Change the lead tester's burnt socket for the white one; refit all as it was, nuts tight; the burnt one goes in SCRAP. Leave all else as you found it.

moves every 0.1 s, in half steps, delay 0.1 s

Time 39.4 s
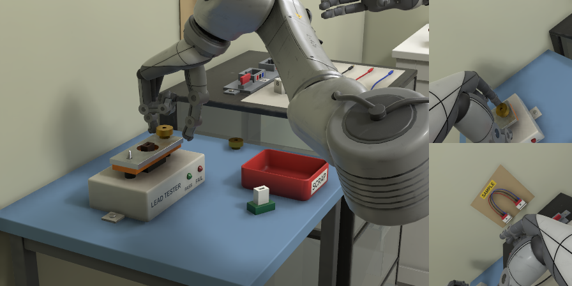C521 R564561575433511426428514568104t509490633i525612635m507613635r489613631e686608582 L487595495500600500588500452022t515473634i515416636m507453580r489456571e545570404

L461496530i501514498
L461498535
L482498531i500499500
L506498526i499494501
L511500532t501493499i499493501
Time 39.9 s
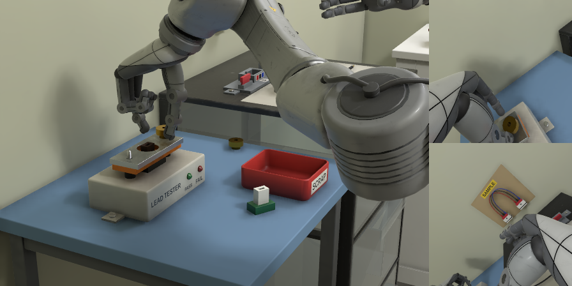C521 R564561575433511426428514568104t509490633i525612635m507613635r489613631e686608582 L480595501501600500588499452022t513481635i517432634m507453580r489456571e544566414

L508500534t502490499i500495501
L518498514t502487499
L533498486t503484499
L543498465t502488498e500516455
L544498463t500499500
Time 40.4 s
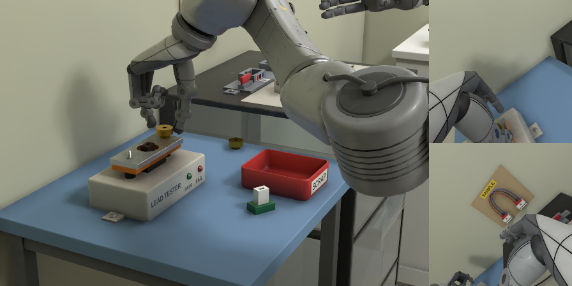C521 R564561575433511426428514568104t509490633i525612635m507613635r489613631e686608582 L486595503500600500588500452013t515468634i517426635m507453580r489456571e545569412

L522496467t499504500
L496500469t499506501
L490500461i499508499
L493500454i499511498
L484502477i499517498
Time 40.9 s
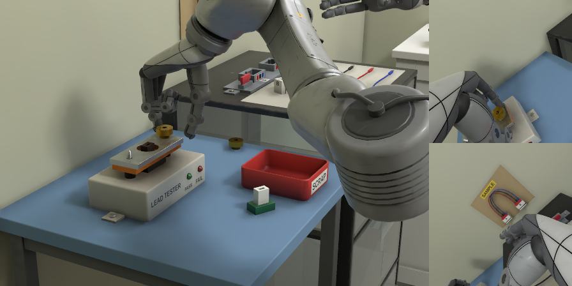C521 R564561576433511426428515568104t509490633i525612635m507613635r489613631e686608582 L487595497500600500587500451024t515473634i517412636m507453580r489456571e545570404

L475500508i501519498
L480498519i501513498
L492498511i500508498
Li500504499
Li500501500
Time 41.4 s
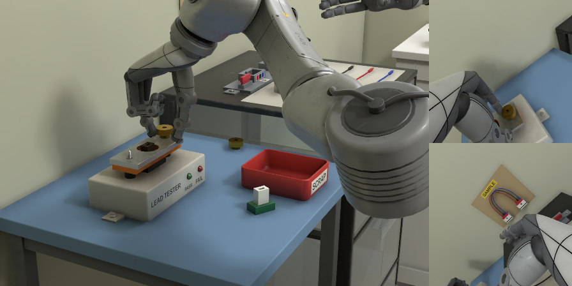C521 R564561575433511426428514568104t509490633i525612635m507613635r489613631e686608582 L483595497501600500588499452015t515473634i516431634m507453580r489456571e544569408

L501496502
L485496514i500499500
L472494525i500498500
L485496528i500496501
L506496526i499495501
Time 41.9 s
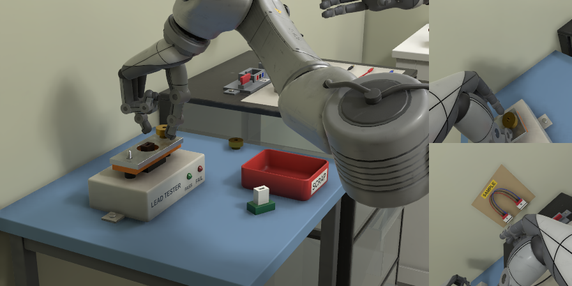C521 R564561575433511426428514568104t509490633i525612635m507613635r489613631e686608582 L479595501501600500588499452023t513480635i517429635m507453580r489456571e544566413

L511498532t501492499
L508498534t502489499i500498500
L517498512t502486498i500499500
L533498486t503484498
L543498465t502489498e500514455
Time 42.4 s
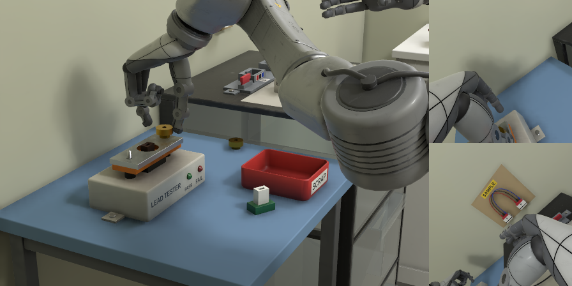C521 R564561575433511426428514568104t509490633i525612635m507613635r489613631e686608582 L483595506500600500588500452018t515474634i516426635m507453580r489456571e545568415

L543498461t500498500
L521498465t499504501
L498500468t499506501
L491500460i499508499
L493502454i499511498
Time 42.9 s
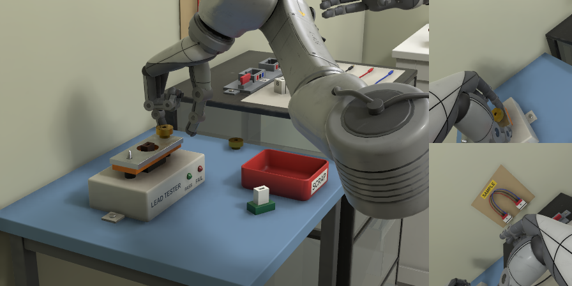C521 R565561576433511426428515568104t509490633i525612635m507613635r489613631e686608582 L488594499500600500587500451023t515473634i517413636m507453580r489456571e545569406

L483502475i499517498
L471500510i501519498
L462496532i501513498
L461498535i501507499
L481498529i500500501
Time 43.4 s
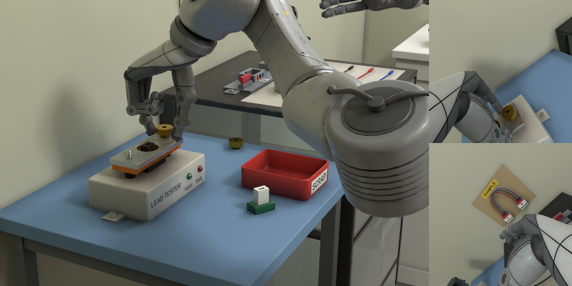C521 R564561575433511426428514568104t509490633i525612635m507613635r489613631e686608582 L480595500501600500588499452016t514475634i517432634m507453580r489456571e544567412

L505498524i499494501
L511498532t501492499i499493501
L508498534t502489499
L518500514t502486499
L533500486t503484498i500499500
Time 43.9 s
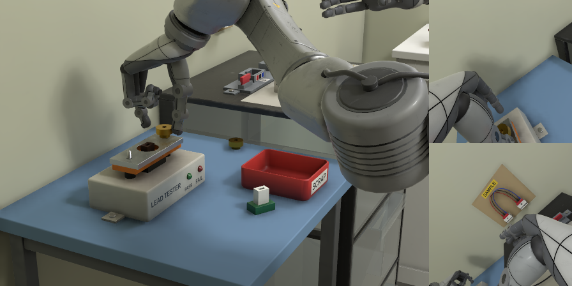C521 R564561575433511426428514568104t509490633i525612635m507613635r489613631e686608582 L482595506501600500588499452021t514477635i516426635m507453580r489456571e545566417

L543498465t502489498
L543496461t500499500
L521496465t499504501
L498500468t499506501e497496477
L490502461i499508499
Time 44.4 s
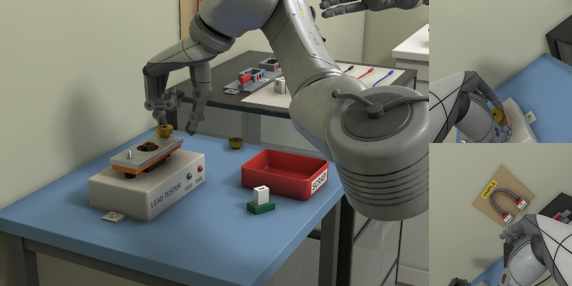C521 R565561575433511426428514568104t509490633i525612635m507613635r489613631e686608582 L489594501500600501587500451019t515470634i517418636m507453580r489456571e545570408

L493500454i499511499
L484500477i500517498
L471500510i502519498
L461498530i501514497
L461498535
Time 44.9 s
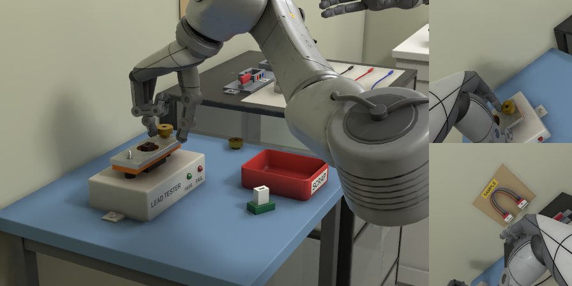C521 R564560575433511426428514568104t509490633i525612635m507613635r489613631e686608582 L482595498501600500588499452015t515473634i517431634m507453580r489456571e544568409

L482498531i500499500
L506498526i499494502
L511498532t501492499i499493502
L506498535t502489499
L517498512t502487499i500497500
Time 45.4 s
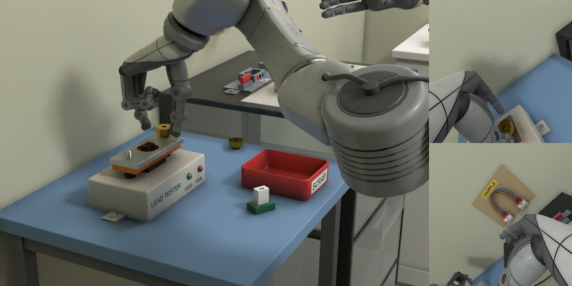C521 R565560575433511426428514568104t509490633i525612635m507613635r489613631e686608582 L481595506501600500588499452027t513483635i516427635m507453580r489456571e544566417

L532498484t503484498
L543498465t502489498
L544498463t500499500
L521498465t499504501e499506467
L498500468t499506501
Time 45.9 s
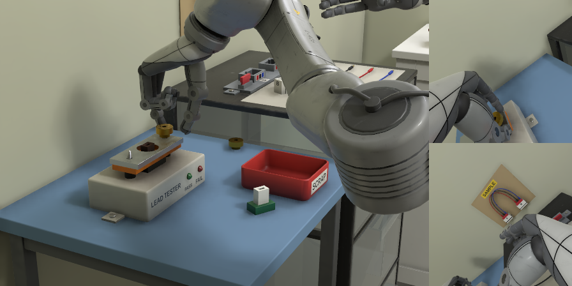C521 R565561575433511426428514568104t509490633i525612635m507613635r489613631e686608582 L489594501500600501587501451018t515470634i517418636m507453580r489456571e545570409

L490500461i499509499
L492500457i499512499
L484502477i499517498
L476500505i501519498
L479498517i501514498
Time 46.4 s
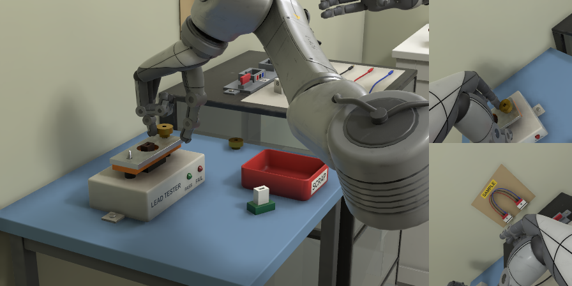C521 R564560574433511426428514568104t509490633i525612635m507613635r489613631e686608582 L484595495500600500588500452018t515473634i516426635m507453580r489456571e544569406

L492498511
Li501504499
Li500501499
L501496502i500500499
L485496514i500499500
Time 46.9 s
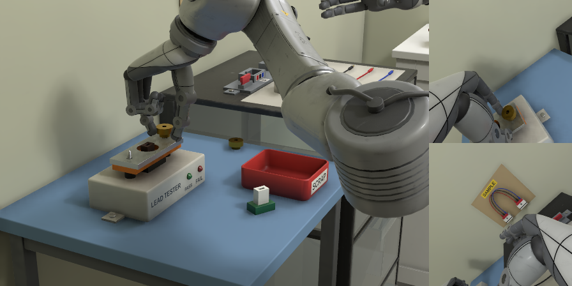C521 R564561575433511426428514568104t509490633i525612635m507613635r489613631e686608582 L483595497500600500588500452015t515473634i516431634m507453580r489456571e544568408

L472496525i500498500
L485498528i500496501
L504496527i499495501
L511498532t501492499
L508498534t502489499
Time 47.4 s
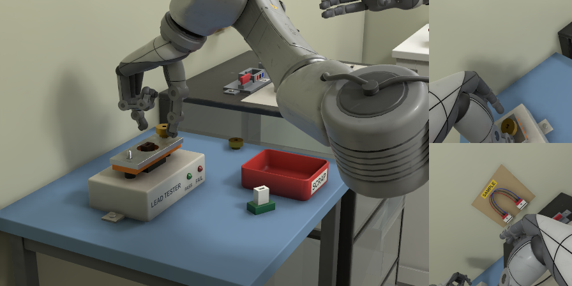C521 R564560575433511426428514568104t509490633i525612635m507613635r489613631e686608582 L481594503501600500588499452027t513483635i516427635m507453580r489456571e544566416

L517498512t502486499
L532498484t503484498i500499500
L542498464t502489498e500516455
L543498461t500498499
L521498465t499504501
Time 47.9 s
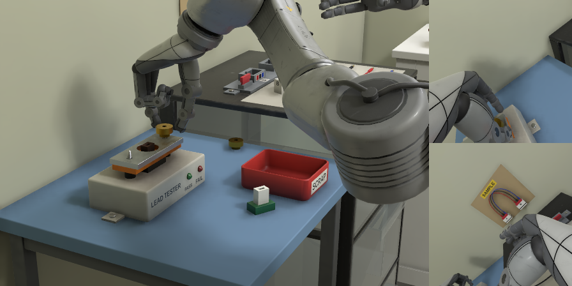C521 R564561575433511426428514568104t509490633i525612635m507613635r489613631e686608582 L487594502500600500588500452012t516467633i516425635m507453580r489456571e545569410

L498500468t499506501
L492500461i499509499
L494500456i499512499
L486500476i500517498
L472500507i502519498
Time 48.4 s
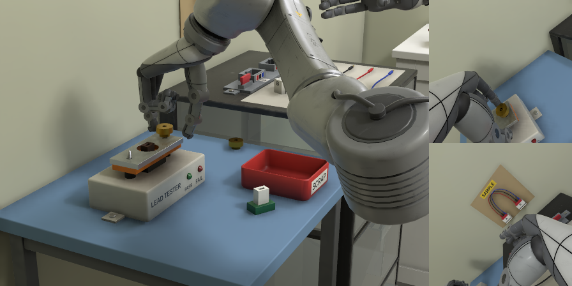C521 R564560574433511426428514568104t509490633i525612635m507613635r489613631e686608582 L486594495500600500588500452020t515473634i515420636m507453580r489456571e545570405

L461498530i502514498
L461498535
L482498531i500499500
L503498525t500499500i499494501
L511500532t501492499i499493501
